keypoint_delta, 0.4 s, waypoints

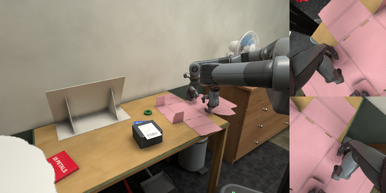R 331 555 1139, 24 75 -62, -27 66 70, 19, tips 17 21 108, 26 69 108, 6 44 75, -13 40 67. L 373 553 1041, -24 74 63, -26 -67 69, 20, tips 17 -20 107, 26 -69 109, 6 -44 75, -13 -40 67. Base. Camera 592, -1 41 91, 100 3 0

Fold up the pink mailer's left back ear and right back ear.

R493447520501498497498504503t500499501i501505502m500500500r500500499 L508445480499497504501503497t500500500i500496501m500500500r500500500 B500500499
